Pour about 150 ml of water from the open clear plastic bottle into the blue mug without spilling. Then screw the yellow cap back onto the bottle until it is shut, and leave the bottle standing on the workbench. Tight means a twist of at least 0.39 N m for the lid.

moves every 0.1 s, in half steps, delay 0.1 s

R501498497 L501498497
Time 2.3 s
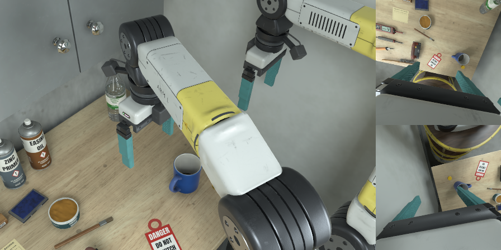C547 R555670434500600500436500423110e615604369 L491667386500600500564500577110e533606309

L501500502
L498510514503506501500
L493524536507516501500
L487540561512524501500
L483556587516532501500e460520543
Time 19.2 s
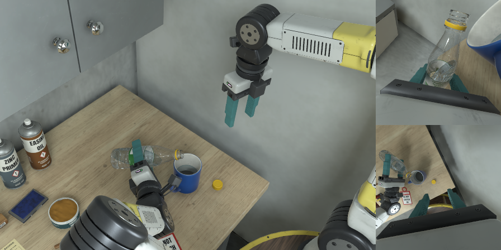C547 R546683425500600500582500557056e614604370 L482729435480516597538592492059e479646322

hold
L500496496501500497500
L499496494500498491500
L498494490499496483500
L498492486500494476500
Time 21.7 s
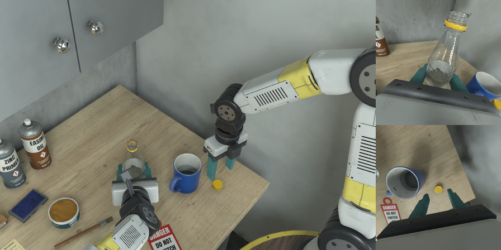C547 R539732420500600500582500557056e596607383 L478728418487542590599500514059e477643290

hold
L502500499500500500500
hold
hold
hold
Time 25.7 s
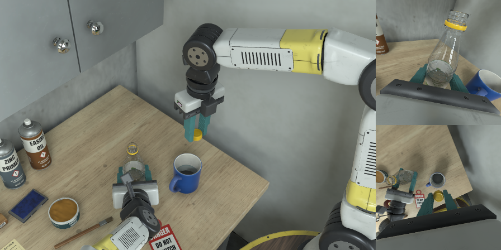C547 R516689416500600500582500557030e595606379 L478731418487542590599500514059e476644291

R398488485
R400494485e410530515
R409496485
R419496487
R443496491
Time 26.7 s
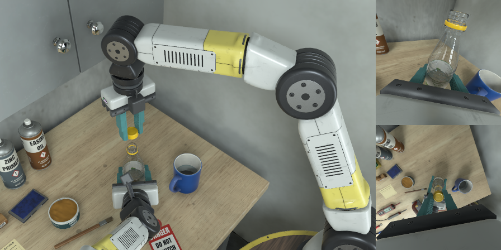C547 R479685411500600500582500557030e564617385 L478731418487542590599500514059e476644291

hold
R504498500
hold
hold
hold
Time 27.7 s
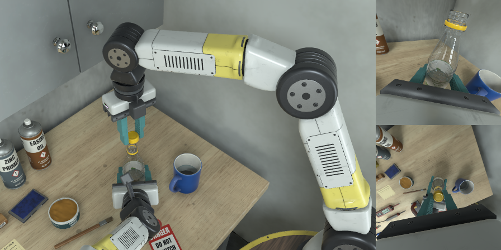C547 R479690411500600500582500557030e564617385 L478731418487542590599500514059e476644291

R504522500
R503514501
R502512499
R504510498
R504506500
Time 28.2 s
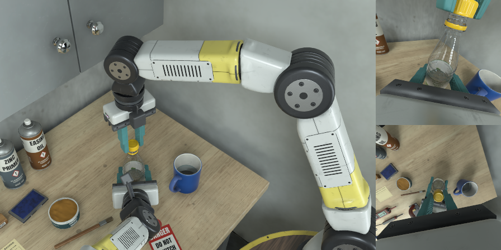C547 R479697411500600500582500557030e563618386 L478731418487542590599500514059e476644291

R504502500
hold
L502498499
hold
R503502501500504500500
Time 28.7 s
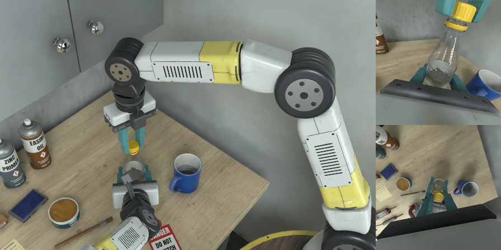C547 R479698411500600500582500557030e563618386 L478731418487542590599500514059e476644292

R503502501500522500500
R502502499502544499500
R504502498502570499500
R504502500500588500500
R503502501500598500500
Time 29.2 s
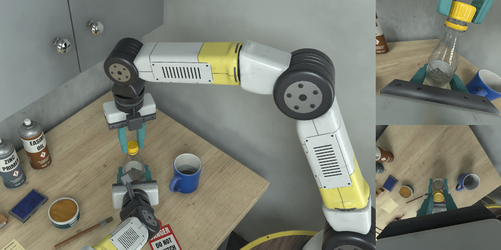C547 R479698411500600500596500529030e563618385 L478731418488542590599500514059e476644291

R502502499500604500500
R502502499502606499500e485502476
R502502499500606500500e485502476
R502502499500606500500
R502502499502606499500
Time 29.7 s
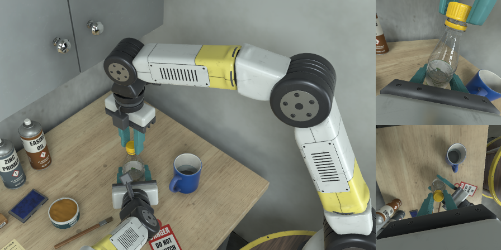C547 R479698411500600500578500438030e561617380 L478731418488542590599499514059e476644291

R502502499502606499500
R503502501500606500500
R503502501500606500500
R503502501502608499500
R502502499502608499500
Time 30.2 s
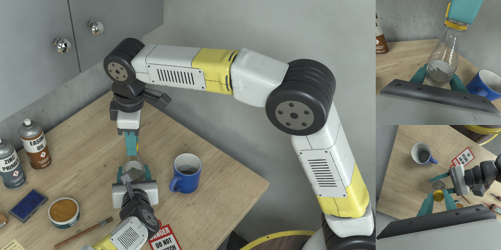C547 R479698411500600499490499401030e559617375 L478731418488542590599500514059e476644291

R503502501502606499500e481506474
R503502501500606500500e480506472
R503502501502606499500
R503502501502606499500
R503502501502606499500
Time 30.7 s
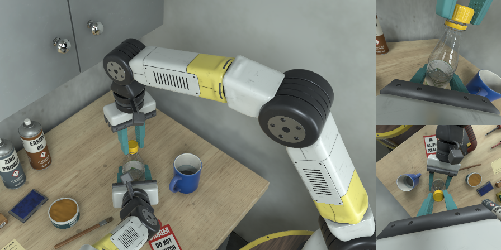C547 R479698411500600500411500455030e555618368 L478731419487542590599500514059e476644292

R503502501502608499500
R503502501502608499500
R503502501502606499500
R505502502502604499500
R504502500500600500500e476516472
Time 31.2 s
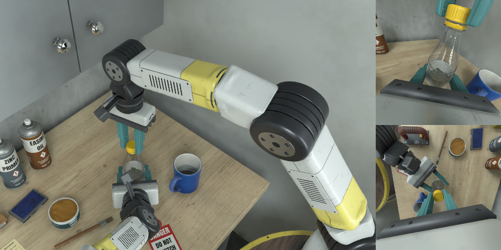C547 R479699411500600500414500551030e551619362 L478731419487542590599500514059e476644292

R504502500500596500500
R503502501502586499500
R503502501502574499500
R504502500502560499500 L502500499499496498504
R504502500500550500500
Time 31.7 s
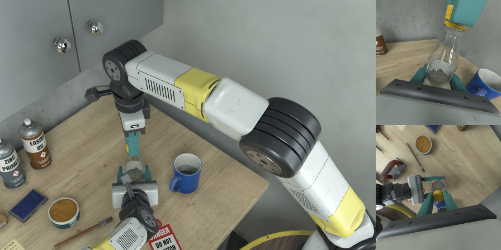C547 R479699411500600500477500597031e547622356 L478731418489542590599500512058e475645291

R503502501501538502500
R504502503503530501500
hold
R501502502500508500500
hold
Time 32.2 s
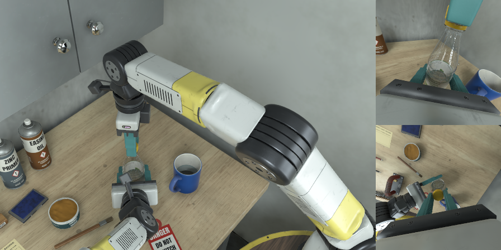C547 R479699411500600500505500600031e546623353 L478731418489542590599500512058e475645291

hold
hold
hold
R503498501500500500500 L503498501500500500500
hold
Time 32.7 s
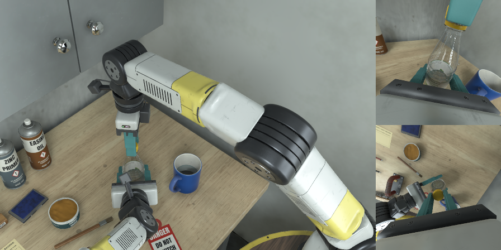C547 R479699411500600500505500600031e546623354 L478731419489542590599499512058e475645291

hold
L504498498
R504498498500500500525 L504498498500500500538
hold
hold
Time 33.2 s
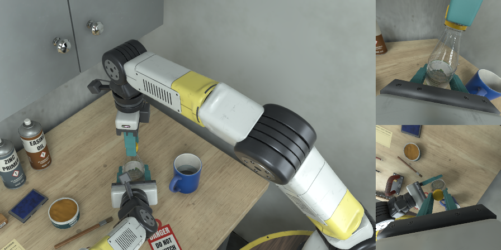C547 R479699411501600500505500600031e545623354 L478731419490542590599499512058e475645290

hold
hold
hold
hold
R503492501501504502500 L502496495501498502500
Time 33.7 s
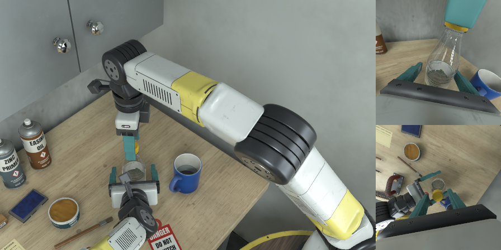C547 R479699411501600500505500600056e545623354 L478731418490542590599499512096e475645290

R503480501501506502500 L504490485501496502500
R509456496 L508480470
R518434492 L510468456
R543432482 L510458440
R572446469 L507452430
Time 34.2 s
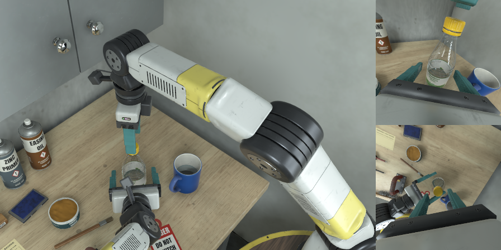C547 R480690410500600500508500600056e549621353 L479726412487542590599500514096e479641284

R583458461 L494460426
R581466465 L474476426500500500500
R563478473 L462488432
R541486483 L461494441
R523492492 L470498459
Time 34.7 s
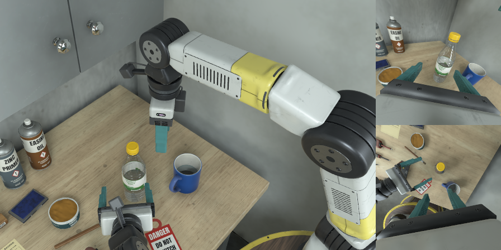C547 R499679402499600500508500600056e570609348 L474718392487542590599500514096e489639259

L482500475
L492500488
L500498496
hold
hold
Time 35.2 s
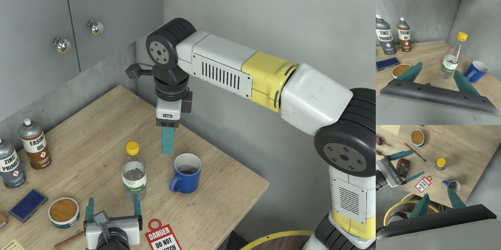C547 R502678401500600500508500600056e573608348 L469718385488542590599500514096e490646249

hold
hold
hold
L505498502
hold
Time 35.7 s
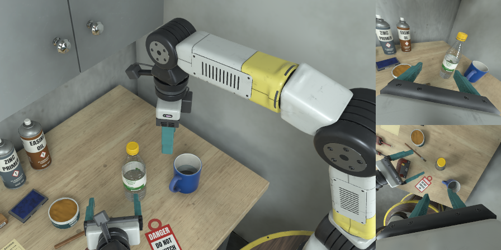C547 R502678401500600500508500600056e573608348 L469718385488542590599500514096e490645249

hold
hold
hold
hold
hold
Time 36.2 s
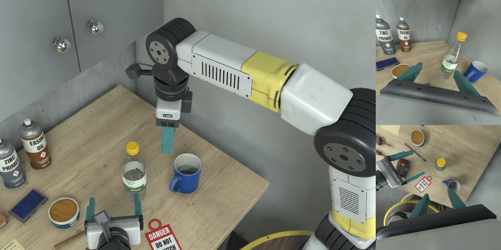C547 R502678401500600500508500600056e573608348 L470718386488542590599500514096e490645249

hold
hold
hold
hold
hold
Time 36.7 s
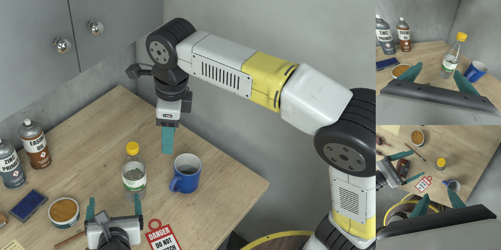C547 R502678401500600500508500600056e573608348 L470718386488542590599500514096e490645249

hold
hold
hold
hold
hold
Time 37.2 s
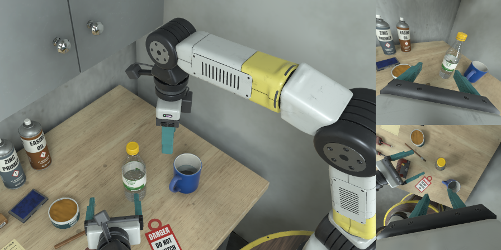C547 R502678401500600500508500600056e573608348 L470718386488542590599500514096e490645249

done
